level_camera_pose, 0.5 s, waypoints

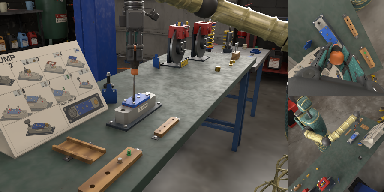R -32 204 935, -1 100 0, 11 0 -99, 31. Camera 453, 0 36 93, 100 0 0
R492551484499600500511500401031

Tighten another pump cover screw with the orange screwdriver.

R492551484500600500521500402023
